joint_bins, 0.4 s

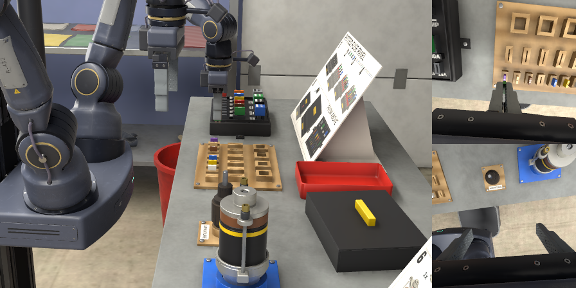R joints -8 -7 -6 88 -21 99 -1, 326 -329 291, 0 0 -100, 0 -100 0, 110. L joints -12 15 7 111 -23 62 34, 384 150 98, 0 0 -100, 5 -100 0, 4. Torso joints 452. Base. Camera 477 -1353 596, -6 93 -36, 100 7 2

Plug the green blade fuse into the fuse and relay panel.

128 128 128 128 128 128 128 255 165 108 108 128 130 127 68 0 128 128 128 128
